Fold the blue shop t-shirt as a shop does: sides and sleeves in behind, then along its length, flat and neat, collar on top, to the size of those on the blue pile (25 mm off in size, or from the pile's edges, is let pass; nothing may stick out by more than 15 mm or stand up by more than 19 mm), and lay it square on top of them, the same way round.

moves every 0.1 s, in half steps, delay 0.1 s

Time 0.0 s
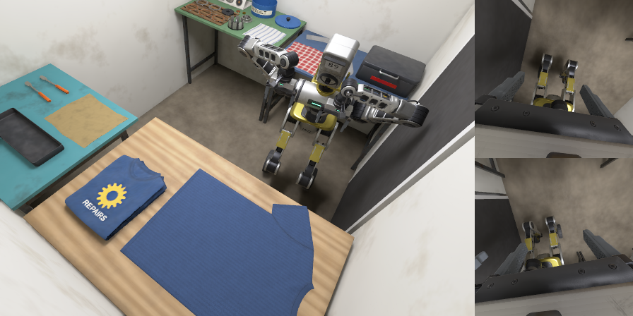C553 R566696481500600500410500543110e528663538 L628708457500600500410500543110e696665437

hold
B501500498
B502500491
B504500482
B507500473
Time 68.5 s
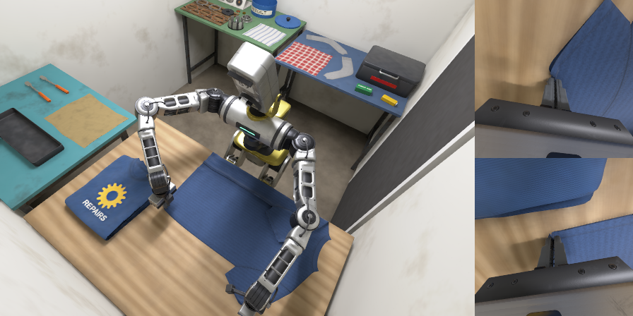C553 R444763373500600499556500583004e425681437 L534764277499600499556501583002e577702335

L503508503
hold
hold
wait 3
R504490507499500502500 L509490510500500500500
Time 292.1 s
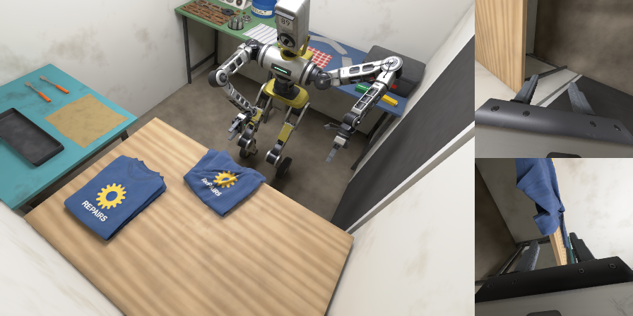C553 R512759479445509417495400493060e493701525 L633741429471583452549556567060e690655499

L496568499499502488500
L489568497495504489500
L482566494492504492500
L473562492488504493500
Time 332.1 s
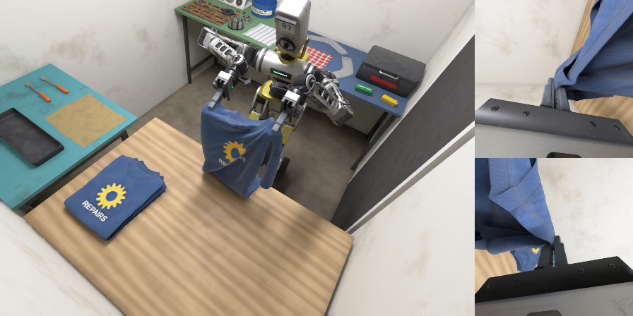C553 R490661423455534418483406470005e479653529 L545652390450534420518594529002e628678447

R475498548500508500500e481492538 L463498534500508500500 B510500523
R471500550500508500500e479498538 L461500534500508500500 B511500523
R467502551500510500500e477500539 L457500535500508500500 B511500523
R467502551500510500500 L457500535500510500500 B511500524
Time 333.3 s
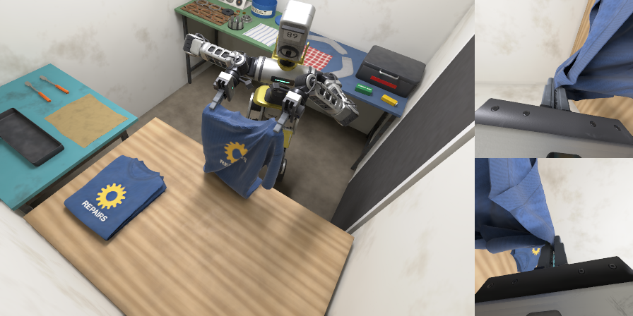C553 R491661422455534417483406470005e465655517 L546652390451534420518594528002e630675444

R467500551500508500500e484508541 L457500533500510500500 B510500522
R467500551500508500500 L457500533500510500500 B510500521
R471500549500510500500 L461498532500508502500 B510500520
R472500544500510500500 L462500530500508502500 B509500519
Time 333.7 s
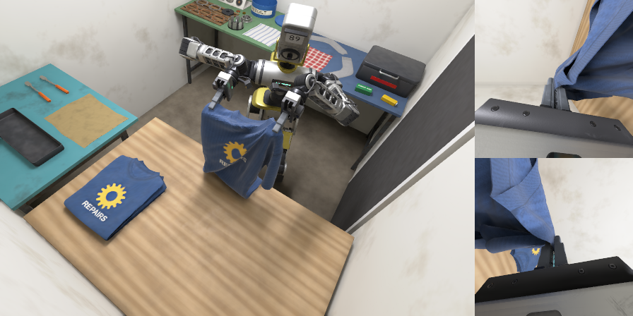C553 R490661423456534417483406470005e460659512 L545652390451534420519594529002e630675443

R473500542500508500500 L462500530500508500500 B508501518
R475498541500508500500 L464498530500508500500 B508501517
R475500539500508500500 L467498525500508500500 B508500516
R476500535500508500500 L468500522500508500500 B507500515
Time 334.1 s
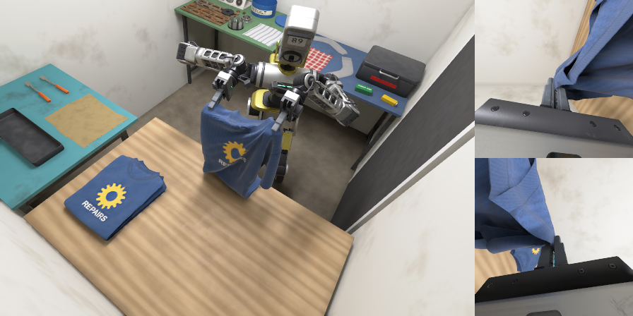C553 R490661423455534418483406470005e457662508 L544652390450534420518594529002e630674443

R475500533500506500500 L468500522498506500500 B506500514
R479498532500506502500 L472498521498506500500 B505500512
R482500527500506502500 L473500517500506500500 B505500510
R484500525500506500500 L477500514500504500500 B504500508
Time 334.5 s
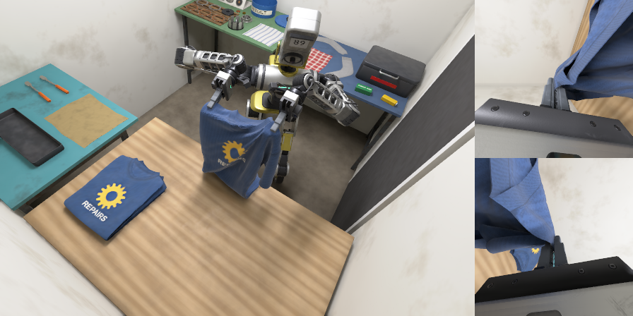C553 R489661424454534418483406470005e456665506 L543652390449534421519594528002e630674443

R486500520 L481500513500504500500 B504500507
R488500517500504500500 L484498512 B503500506
R489500513 L487498507500502500500 B502500504
R492500510500502500500 L489500505500502500500
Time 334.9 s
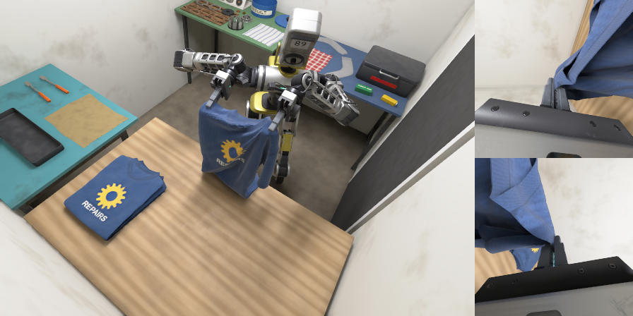C553 R488662425453534418483406471005e455667504 L542652391449534421519594528002e629673443

R494498508500502500500 L491500504
hold
R500500500 L502500501 B501500498
R502500501 L505500503 B503500495
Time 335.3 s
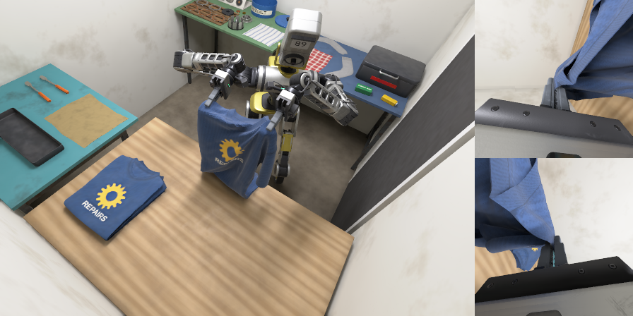C553 R487661426453534419483406471005e454668505 L540652391449534421519594528002e628673443

R503500503 L505500505 B504500493
R507500502500498500500 L507500504 B504500492
R511500501e501492504 L512500505500498502500 B504500491
R513500501500496500500 L516500506 B505500489
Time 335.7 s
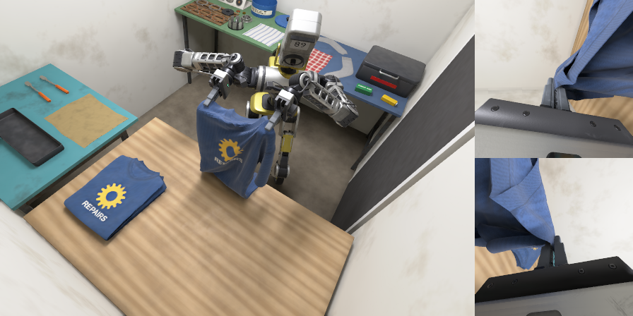C553 R485662427451534420482406471005e454667506 L539652391447534422520594528002e628673440

R514500499500496500500 L520500505500496500500 B506500488
R516500498500496500500 L522500505500494500500 B507500486
R518500498500496500500 L525498508 B507500485
R520500497500494500500 L527498508500494500500 B508500483
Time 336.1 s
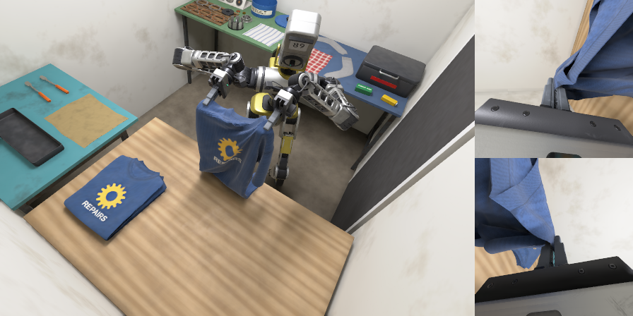C553 R485661427451534420482406471005e454666508 L538652392446534423519594528002e627673436

R524500496500494500500 L531500507500494500500 B509500482
R524500496500494500500 L531500509500494498500 B509500481
R528500495500492500500 L537500507500492500500 B509499481
R530500495500492500500 L537498509498492500500 B510499479
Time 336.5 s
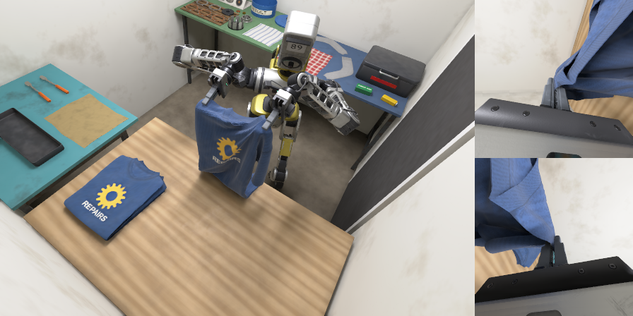C553 R484662428450534421482406471005e453664510 L536652392445534424520594528002e626674427

R528500495500492500500 L539500507500492500500 B511500478
R531500492500492500500 L541502506500492500500e529494499 B511500478
R533498492500492500500 L545500507500492500500 B511500477
R533500492500490500500 L546500509500490500500 B511500476
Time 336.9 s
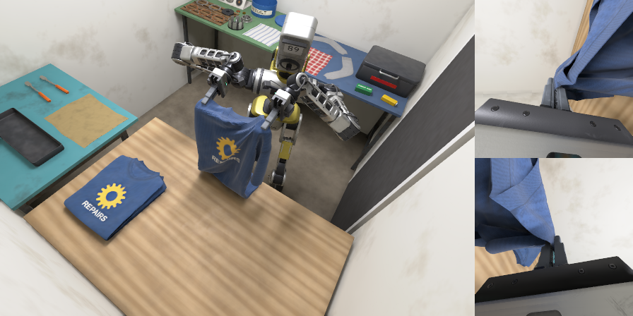C553 R484661429449534421482406471005e453661511 L536652392445534424520594527002e625673419

R533500492500490500500 L545500507500490500500 B511500476
R535500491500490500500e510482491 L547498507500490500500 B512500476
R537500491500490500500 L547498507500490500500 B512499476
R537500491500490500500 L547500507500490500500 B512499476
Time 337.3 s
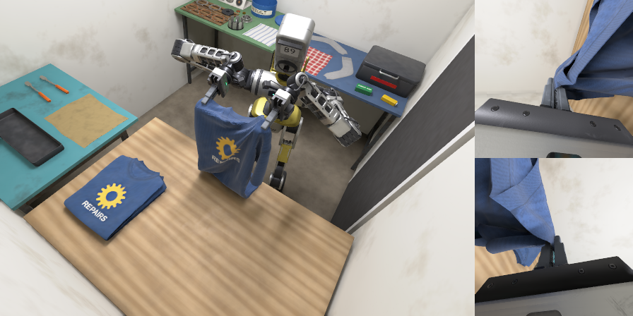C553 R483661429449534421482406471005e453658512 L536652392445534424520594527002e623673413

R535500491500490500500 L548500509500490500500 B511500476
R534500489500490500500 L549500508500490500500 B511500476
R536500489500490500500 L549500506500490500500 B511500476
R534500489500490500500 L547500505500490498500 B512500476
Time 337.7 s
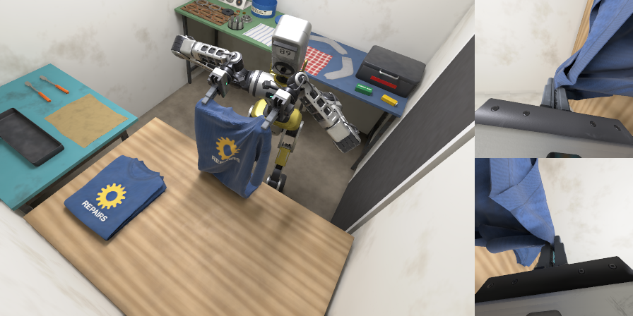C553 R484662429449534421482406471005e454655514 L536652392445534424520594527002e618672402

R534498489500490500500 L545500507500490500500 B511500477
R534498489500492500500 L547498507500492500500 B511500478
R533500490500492500500e512484489 L545498507500492500500 B510500479
R533500490500490500500 L542500504502490500500 B510499479
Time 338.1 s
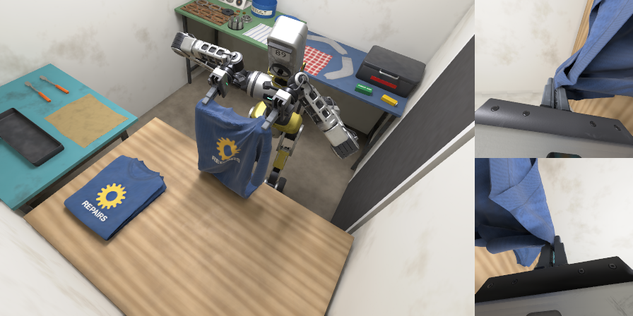C553 R484661429449534421482406471005e454653514 L536652392445534424520594527002e615672397

R531500490500490500500 L540500504500490500500 B509499480
R527500491500492500500 L538500505500492500500 B509500482
R528500489500492500500 L540500504500492500500 B508500483
R530500488500492500500 L540500502500492500500 B508500484
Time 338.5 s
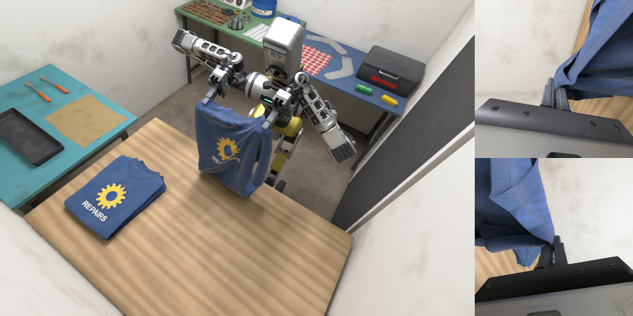C553 R484662428450534421482406471005e455650515 L537652392445534424520594528002e611671391

R525500492500494500500 L532500504500492500500 B507500485
R520500491500494500500 L530500503500494500500e521488503 B507500486
R520498491498494500500 L529498501500494500500e528482505 B506500488
R519498493498494500500 L525500502500494500500e526482506 B505500490
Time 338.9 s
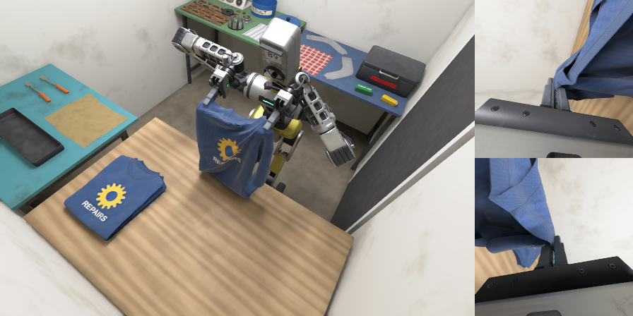C553 R485661427450534420482406471005e455648515 L538652391446534423520594528002e609668386

R517500494500494500500 L523500502500494500500e521488503 B504500491
R515500492 L519500501500496500500e517490504 B503500492
R511500493500496500500 L515500500e516492504 B503500494
R509500494 L514500499500498500500 B502500496
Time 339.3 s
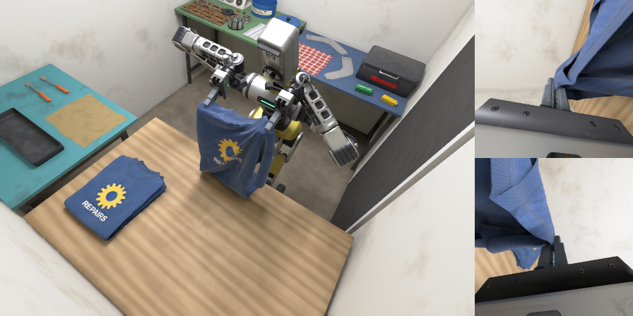C553 R486661426451534420482406471005e456647515 L539652391447534422519594528002e609667385

R507500494500498500500 L512498499500496500500
R505500495500498500500 L508500498
R503500497 L504500499
L502500500
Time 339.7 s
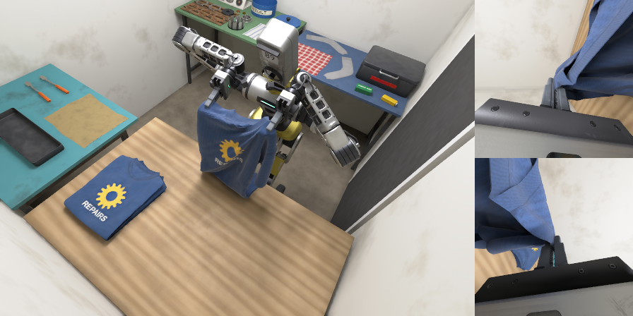C553 R487661425452534419483406470005e456647514 L540652391448534422519594528002e610666384

R502500500 L502500500
hold
hold
hold
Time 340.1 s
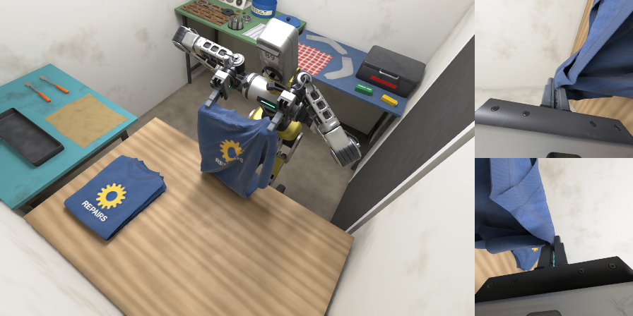C553 R487662425452534419483406470005e456646514 L541652390448534422519594528002e610666384

hold
hold
hold
hold
hold
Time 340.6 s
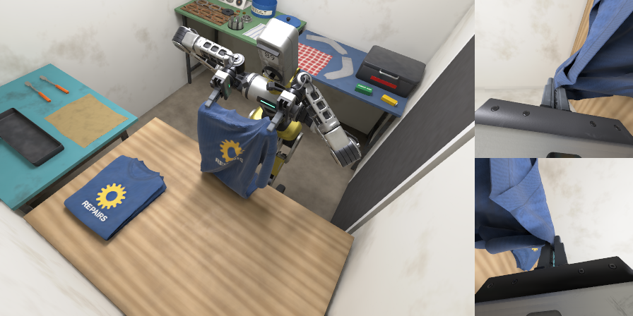C553 R487662425452534419483406470005e456646514 L541652390448534422519594528002e610666384

hold
hold
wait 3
B507500500
B521500500
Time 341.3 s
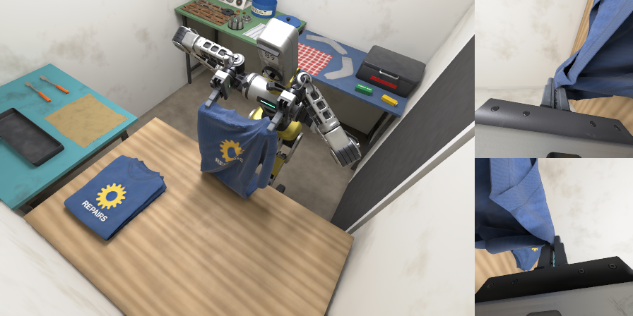C553 R487662425452534419483406470005e456646514 L541652390448534422519594528002e610666384

B537500500
B549500500
B554500501
B554500501
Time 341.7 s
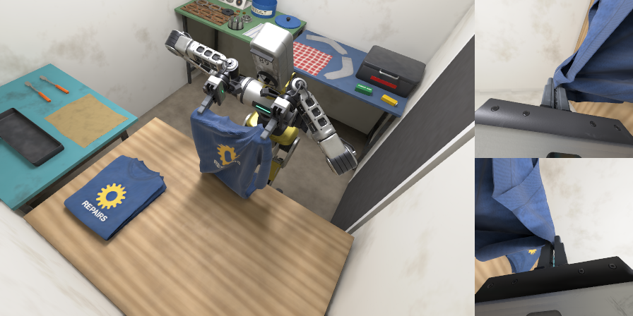C553 R479661413452534419483406471005e448646502 L533652379448534422519594528002e603666372

B549500500
B539500500
B525500500
hold
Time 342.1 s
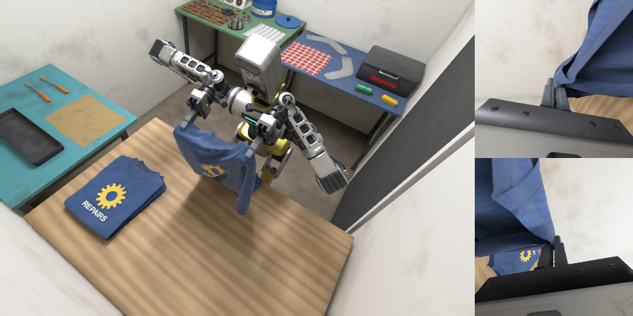C553 R467662395452535419483406470005e437646484 L521652360448535422519594529002e591666355

hold
B500500500
R500500500 L500500500
hold
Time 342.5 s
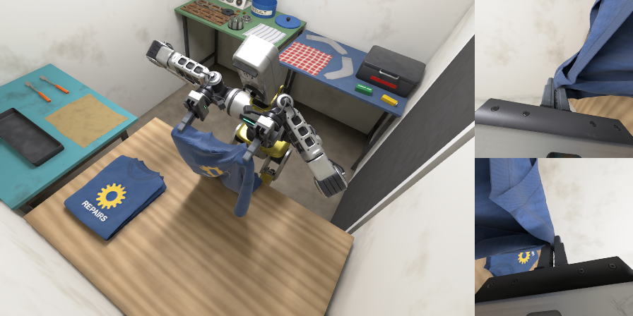C553 R466661394452534419483406471005e435646482 L520652359448534422519594528002e590666353

hold
hold
hold
R490510486503500497500 L490512484503500497500e510502500
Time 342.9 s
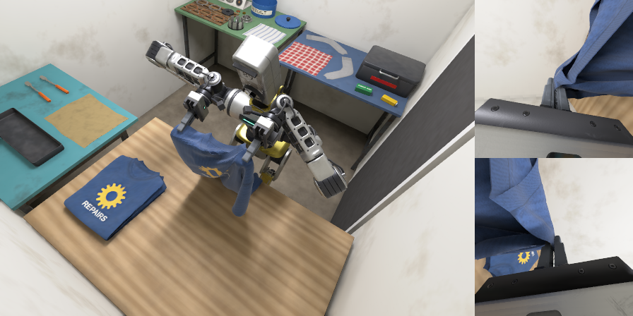C553 R466662393452534419483406470005e435646482 L520652359448534422519594528002e590666352

R483518471507500496500 L480524468507500494500e520504499
R479520464511500493500 L476530461509500494500e523502500
R479520466511500493500 L476528463509500496500e519500501
R480520468509500494500 L477528465509500496500e515502500
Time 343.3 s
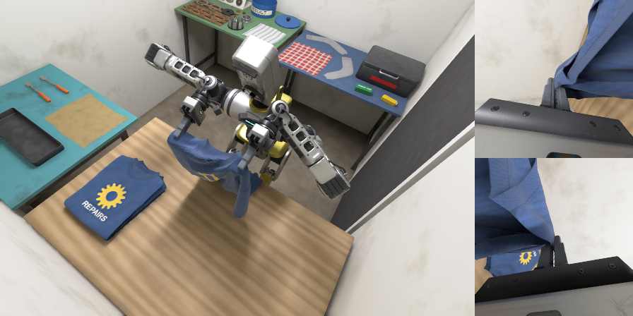C553 R462665387454541421479409465005e434648477 L516657352450540424523591533002e594667352

R480522468509500496500 L476528463509500494500e511500501
R479520466509500496500 L476528463509500494500e504504499
R479522466509500494500 L477528465509500494500
R479532466507500494500 L474538463509500494500
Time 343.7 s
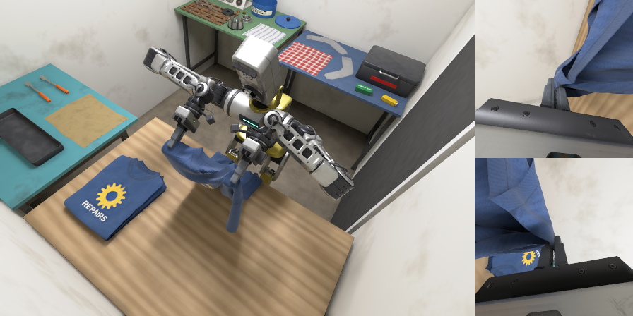C553 R459669380455547424476412459005e433649474 L511663345451547426526588539002e595667352

R477542467505500497500 L474546463507502496500
R477546465505500497500 L476548463505500497500
R479548464505500497500 L479548464505500497500
R477548465507500496500 L476546463505500497500
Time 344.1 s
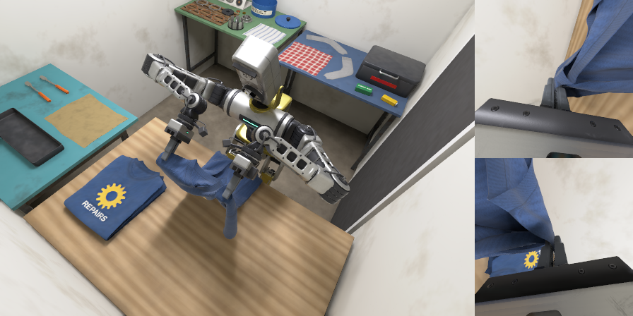C553 R454678373457553427473415454005e432653468 L506672336453553429529585544002e593672351

R477548465507500496500 L476548463505500497500
R477546465505500497500e498514476 L476548463505500495500
R479546464505500497500 L477548465507500494500
R479546466505500497500 L477546465507500496500
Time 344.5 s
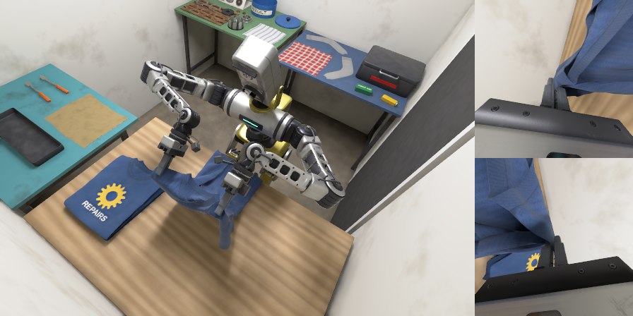C553 R449688364458558430471418450005e431657463 L501682328455557432532582548002e591678349

R477548467505500495500 L476548463505500497500
R477552465505500497500 L476552463503500497500
R479556464503500497500 L476554463503500497500
R479556466503500497500 L476554463503500497500
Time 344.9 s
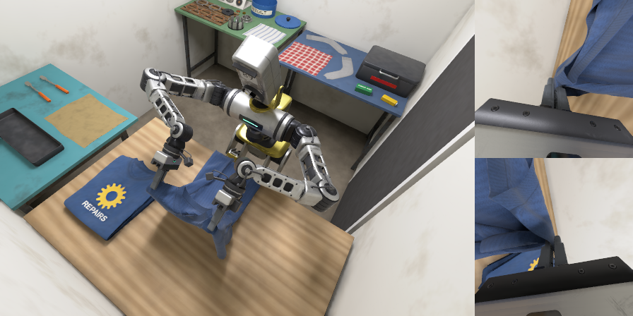C553 R444699357460562433468422447005e431662456 L496693320457562434534579551002e588683348

R479556466503500497500e503522472 L476556463504500499500
R479556466504500499500 L477558465504500499500
R479556466504500499500 L478556462503500497500
R479558466503500497500 L478554462503500497500
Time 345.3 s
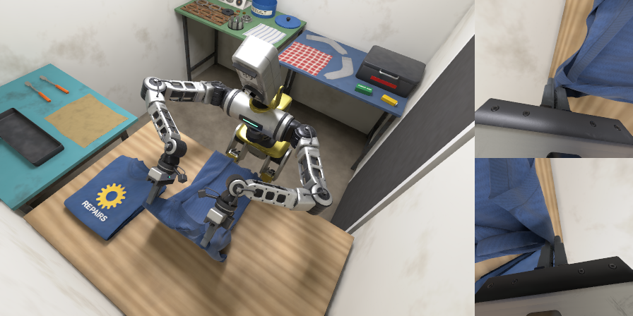C553 R440711349461565435467424444005e432667450 L491706311458564436535577554002e584688348

R479556466503500497500 L477556465503502497500
R482554467 L479554466504500499500
R483550471 L482552469502500500500
R484550475501500498500 L483550471502500500500
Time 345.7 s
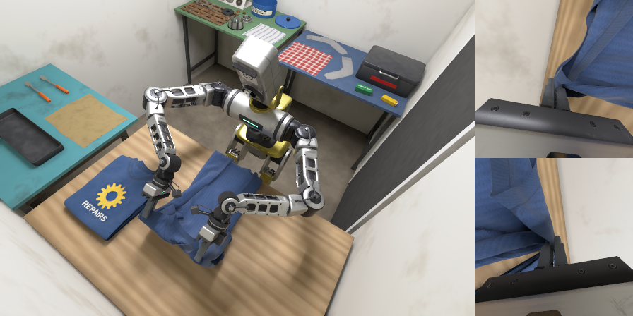C553 R436724341462567436466426442005e433675443 L487718303459567438537574556002e579693348

R484550475e510524475 L480550470
R485550475502500500500 L482552469501500498500
R485550475502500500500 L482552469
R484550475 L482550469502500500500
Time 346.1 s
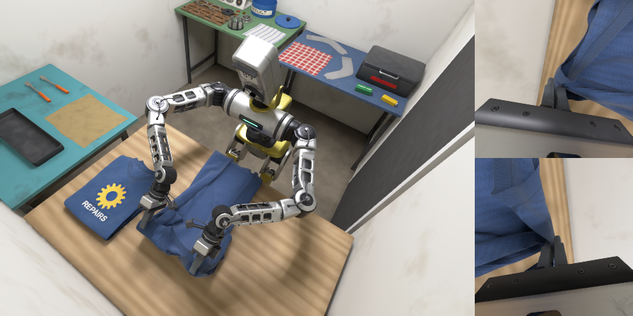C553 R432736335462568438465427441005e436682436 L482731295460569439538573557002e573699349

R485546475501500498500 L483546473502500500500
R490528486 L490528484
R497508497 L497510495
hold
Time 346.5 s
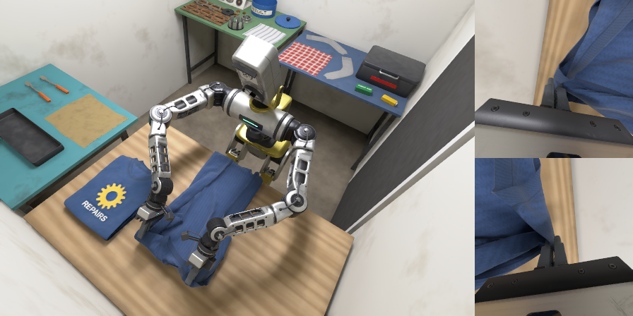C553 R430744330463570438464428440005e438687433 L479739291460569440538572558002e569702350

R500500500
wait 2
R500502500 L500502498
R500510498502500500500 L494514491
R499518494504500499500 L490528486
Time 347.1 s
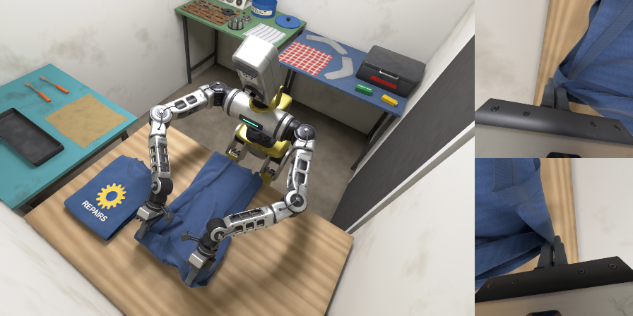C553 R430745331463570438464428440005e439688433 L479739290460569440538572557002e568702351

R498522492505500497500 L487536483
R496522493505500497500 L487536481
R497522495505498497500 L487536481
R499522494505498497500 L487534483
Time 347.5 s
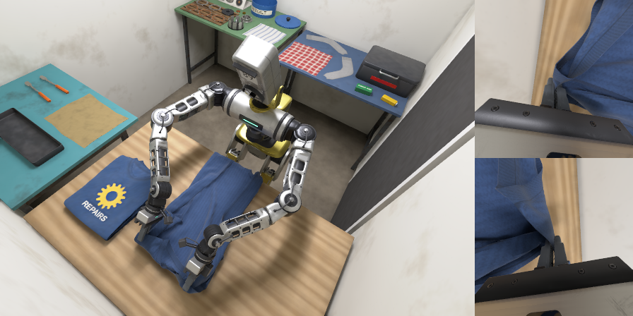C553 R429749329464572441463431438005e440690431 L477746287460569440538572558002e563705352

R497522495 L491530488
R497522495 L494526491502500500500
R497520495 L496524493
R499520496 L497524495
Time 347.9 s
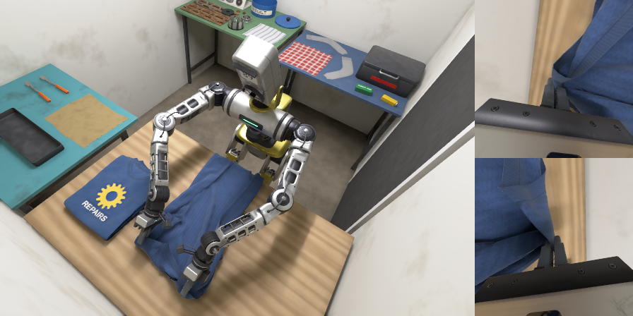C553 R428754328466574442463433436005e442693429 L475753284460570440539572558002e558707355

R497522497 L497524495
R497518495500500500506 L496522493500500500510
R497510495 L497514495500500500507
R499500496500500500512 L500502498500500498506
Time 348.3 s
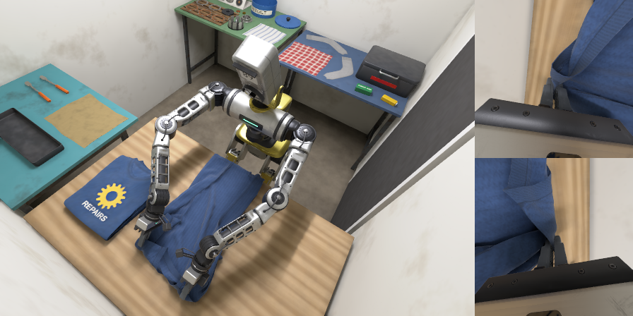C553 R428758327466574442463433436010e444696428 L474758282460570441539572558012e554709357

R497496497 L500496498
R497494495 L498496499
R491498488498500500500 L497498497499500502500
R485498481497500503500 L496498493
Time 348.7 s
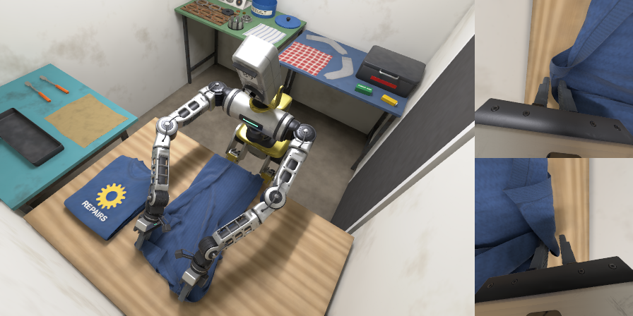C553 R427758326466574442463433436022e445697427 L474758282460570441539571558018e552709358

R484500475495500503500 L496502493
R484500475493500504500 L494500493498500500500
R484502477493500504500 L496500493496500501500
R482500476495500505500 L494498493
